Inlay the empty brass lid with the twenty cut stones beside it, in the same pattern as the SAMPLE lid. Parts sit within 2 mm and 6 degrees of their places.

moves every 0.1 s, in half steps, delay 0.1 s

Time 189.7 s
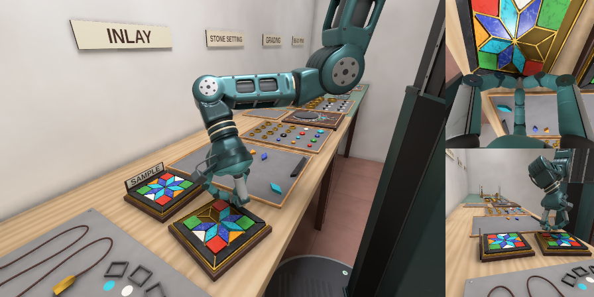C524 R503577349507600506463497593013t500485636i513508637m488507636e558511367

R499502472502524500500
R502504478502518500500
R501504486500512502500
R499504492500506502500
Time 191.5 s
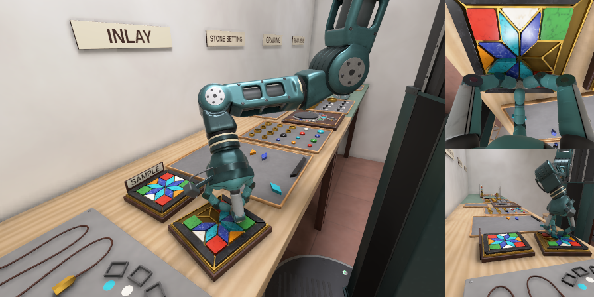C524 R503581343507600506479496598013t500485636i513508636m488507636e560511367

R500500502489500513500t500506496i491495493m509495493
R500500502493500509500i490495493m510494493
R500500500496500504500t500507496
Ri490495492m510494492
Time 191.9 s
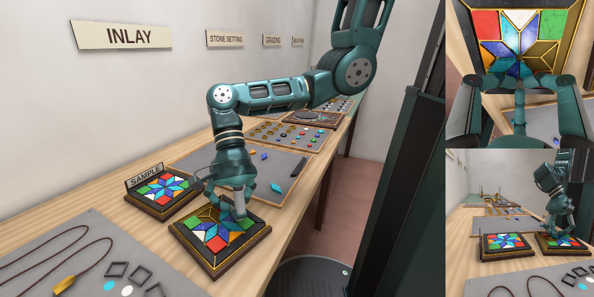C524 R503581343500600499480500598013t500485636i513508636m488507636e564511367

Ri490495492
hold
hold
Rt500503498i494497497m506497497
Rt500500499i499500500m501500500
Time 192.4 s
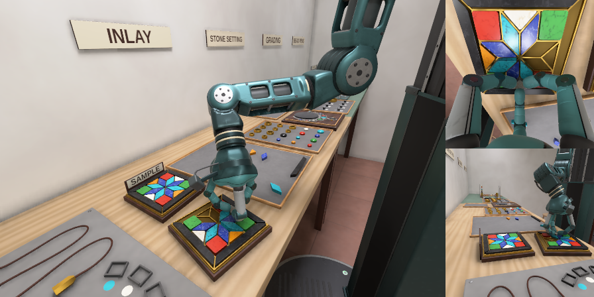C524 R503581343499600499479501598013t500485636i513508636m488507636e564511368

Rt500499500i501500500m499500500
Rt500498500i502501500m498501500
Rt500497500i503502500m497502500
Rt500496500i503502500m497502500
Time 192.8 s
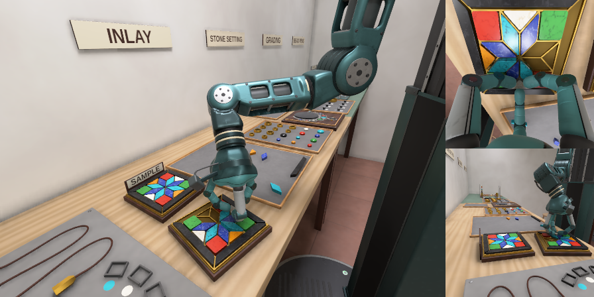C524 R503581343499600499479500598016t500484636i514508636m487508637e564511368

Rt500492500i507504500m492505500
Rt500488502i511506500m488507500
Rt500490501m490506500
Rt500494500
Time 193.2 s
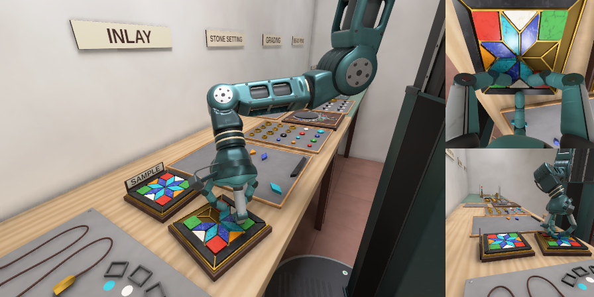C524 R503581343499600499479501598035t500474637i522513636m478513637e564511368

Rt500497500
Rt500499499
R500492500
R500478500
R500458502
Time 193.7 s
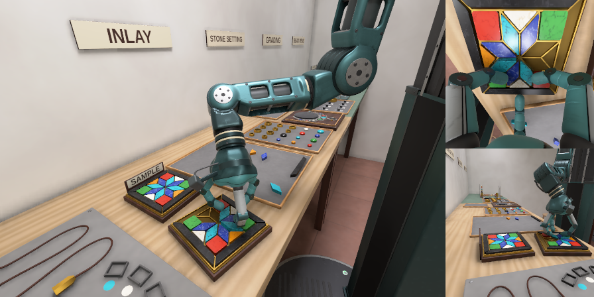C524 R503581343500600499479501598044t500469636i526515637m474515637e564511368

R500438502
R499430506498494502500
R499436510499488506500
R498454518497482514500
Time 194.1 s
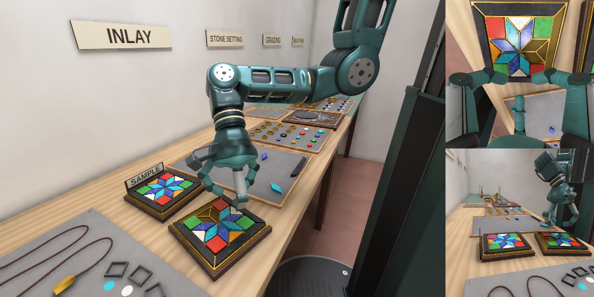C524 R503569344499600499478501598044t500470636i526515637m474515637e565511368

R496478526498474524500
R497490534501466532500
R496490543506458540500
R493486551512450541500
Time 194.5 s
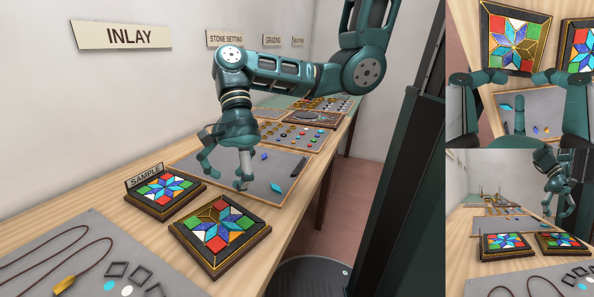C524 R502563349483599496461497592044t500470636i526515637m474515637e570512368

R491486557522446538500
R490486561531442535500
R488488565541440534500
R488492565549440526500
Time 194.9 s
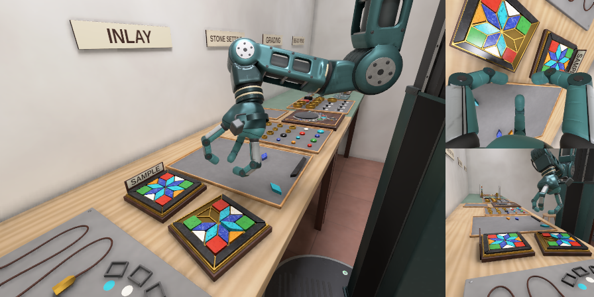C524 R499560360458591497434471570044t500470636i526515637m474515637e577512368

R486494568554440517500
R484496570557440507500
R484500570558442499500
R484502570557442491500
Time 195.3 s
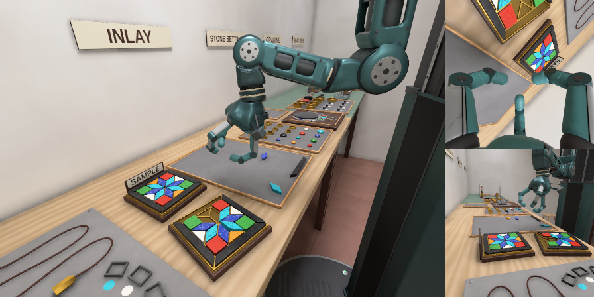C524 R496558375445583507420445522044t500470636i526515637m474515637e579511368

R482506570554440481500
R482508570549438469500
R480512570545434464500
R481514572538430458500
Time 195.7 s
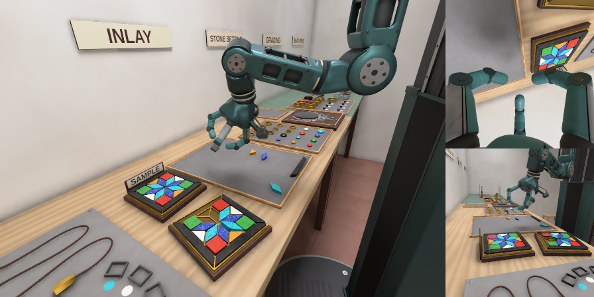C524 R494559389450585515416457467044t500470636i526515637m474515637e573512368

R481518572530428453500
R481514572522426452500
R481510572516422454500
R483506572513420463500
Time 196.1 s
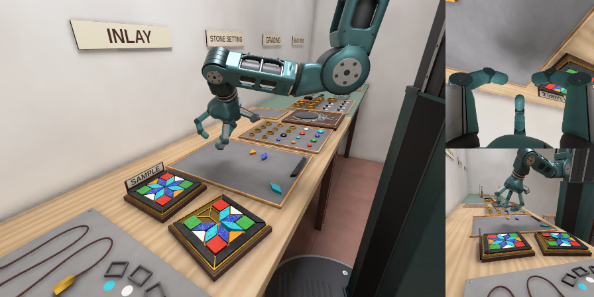C524 R491563404471595514438493422044t500470636i526515637m474515637e561511370

R484502568512422475500
R488500561511428485500
R489500555511434493500
R491500549512440497500
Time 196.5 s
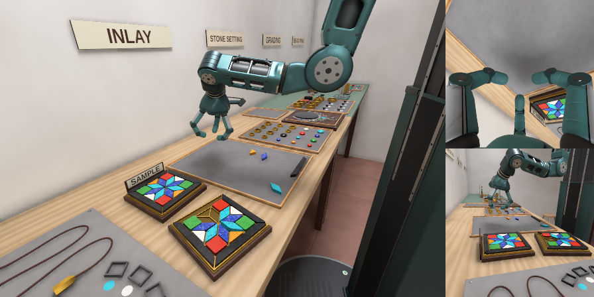C524 R488563418485598510487508401044t500470636i526515637m474515637e557510373

R490500541512450499500
R491500531510460499500
R494500523506470499500
R497500514504480500500
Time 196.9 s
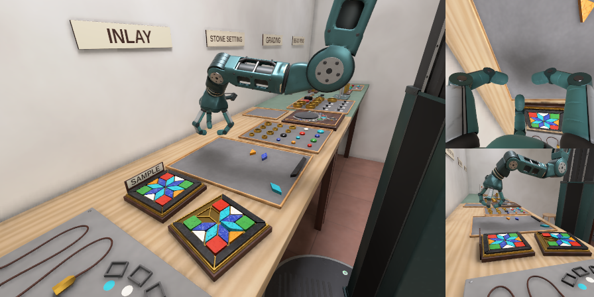C524 R487563427484598512524515404044t500470636i526515637m474515637e559511374

R499500508502490500500
R500500504502496500500
hold
hold
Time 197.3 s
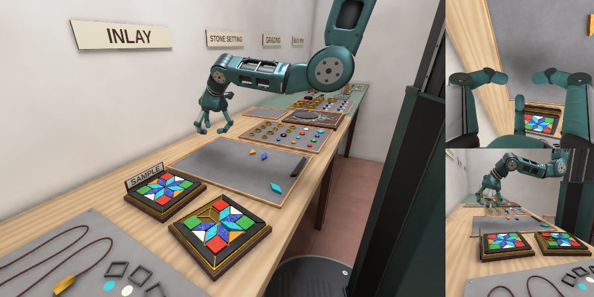C524 R486563429483598512533517407044t500470636i526515637m474515637e560511375

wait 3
B500500498
B500500493
B500500485
B500500476
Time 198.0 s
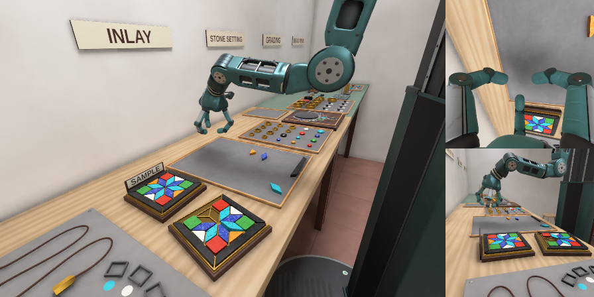C524 R487563430484598512532517407044t500470636i526515637m474515637e560511375

R500500502 B500500468
B500500461
B500500454
B500500446
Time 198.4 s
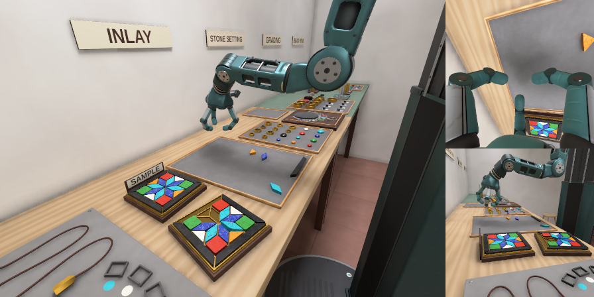C524 R493563438485598514524517405044t500470636i526515637m474515637e561511377

B500500440
B500500435
R502500502 B500500429
B500500424
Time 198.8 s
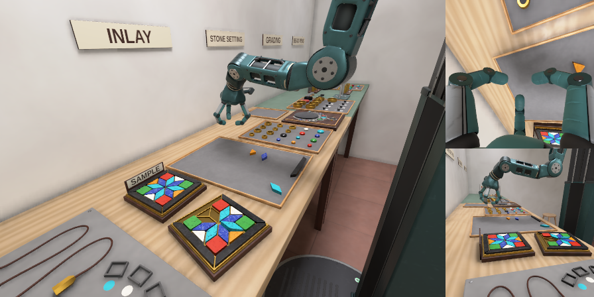C524 R507563454487598516508517402044t500470636i526515637m474515637e564511382

B500500420
B500500418
B500500415
B500500413
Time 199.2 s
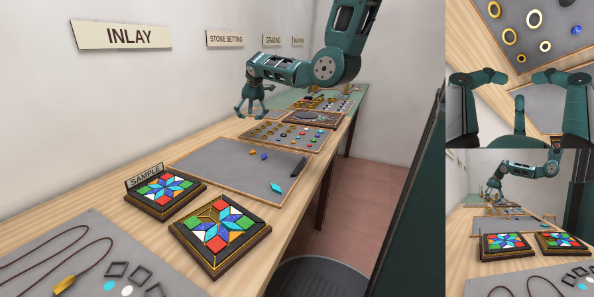C524 R529564471491598518486517402044t500470636i526515637m474515637e569511388

B500500411
B500500411
B500500412
B500500413
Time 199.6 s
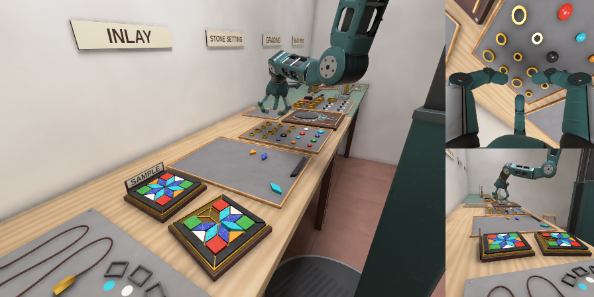C524 R558564483496598520462517409044t500470636i526515637m474515637e576511392

B500500415
B500500419
B500500422
B500500426
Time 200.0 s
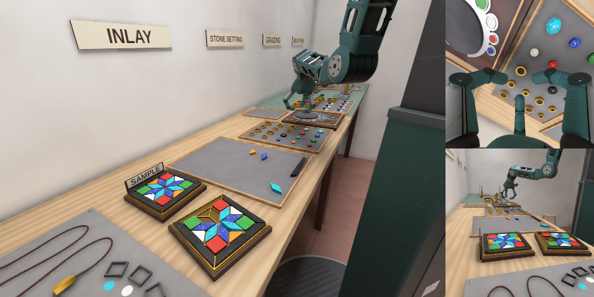C524 R588564487501598521441517421044t500470636i526515637m474515637e584511395

B500500431
B500500437
B500500443
R498500500 B500500449
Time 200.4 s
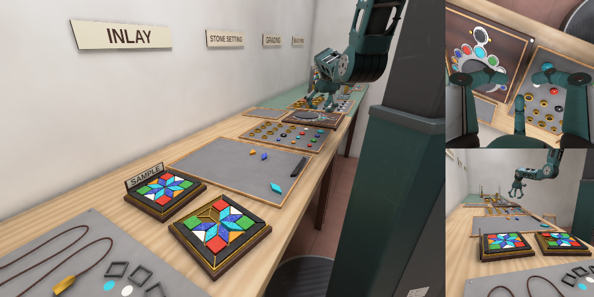C524 R613564485505598520427517434044t500470636i526515637m474515637e590511396

B500500456
B500500464
B500500472
R498500500 B500500480
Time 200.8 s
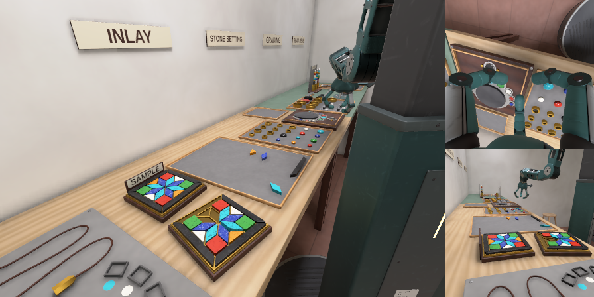C524 R629564481507598519419517444044t500470636i526515637m474515637e594511396

B500500488
R498500500 B498500496
B491500500
B478500501
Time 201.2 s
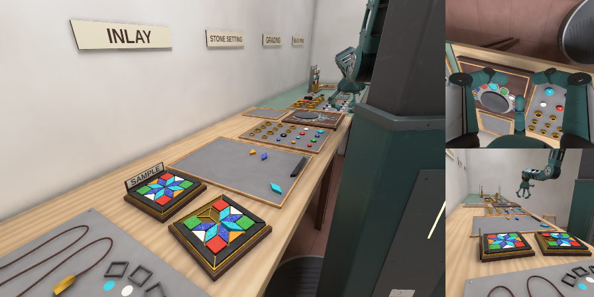C524 R633564479508598519416517448044t500470636i526515637m474515637e596511396

B463500500
R499494492 B451500500
B442500500
B437500500
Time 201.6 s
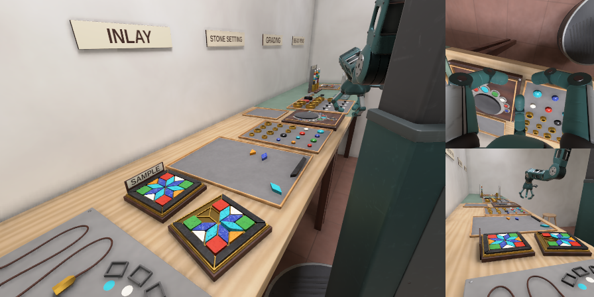C524 R632564467508598518417517448044t500470636i526515637m474515637e595511383

B435500500
B437500500
B442500500
B451500500
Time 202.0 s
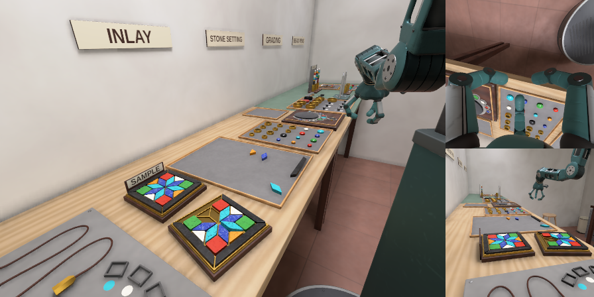C524 R631563440508598519417517448044t500470636i526515637m474515637e594511356

B463500500
B476500500
B490500501
B499500508
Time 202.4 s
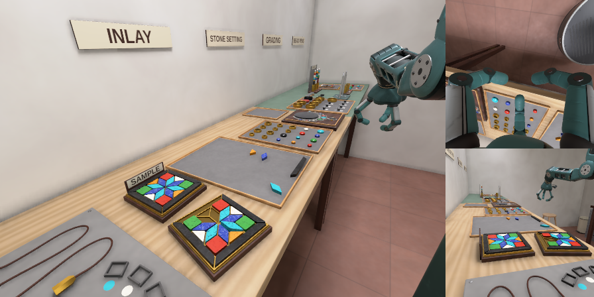C524 R630563423508598519417518448044t500470636i526515637m474515637e593511340

B502500520
B501500534
R498498498 B500500547
B499500557
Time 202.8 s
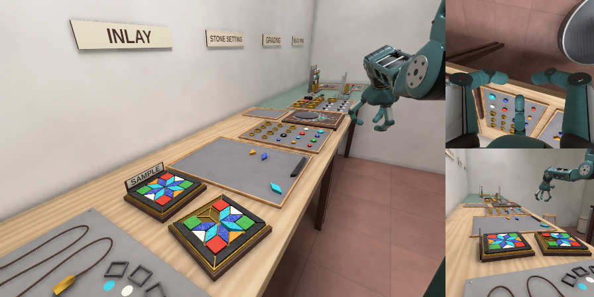C524 R624564426507598519419517444044t500470636i526515637m474515637e591511340

R496498496 B499500567
R498502500500498500500 B500500573
B500500579
R500502502 B500500580
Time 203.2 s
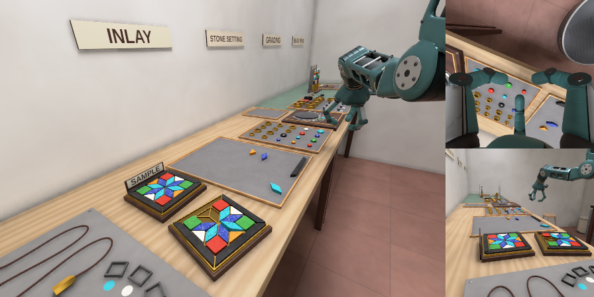C524 R602563429504598520431517430044t500470636i526515637m474515637e585511340

B500500580
B500500578
B500500573
B500500566
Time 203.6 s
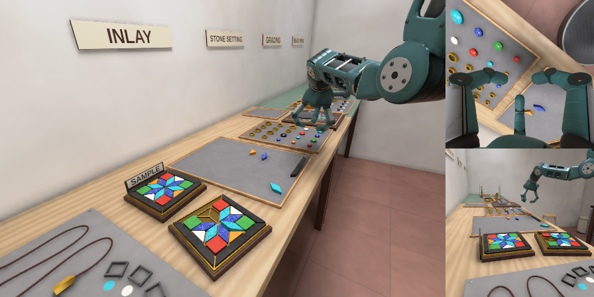C524 R573564430499598521449517416044t500470636i526515637m474515637e578511338

B500500556
B500500545
R502500502 B500500532
B500500519
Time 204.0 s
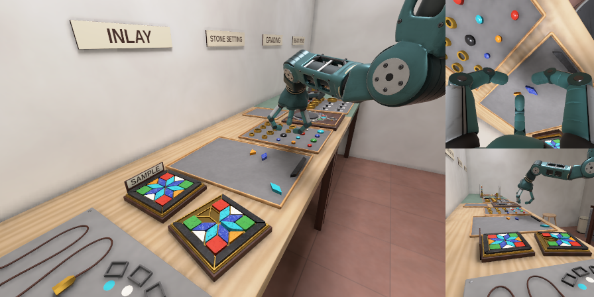C524 R553564425496598520464517408044t500470636i526515637m474515637e573511336

hold
R502500500500502500500
hold
hold
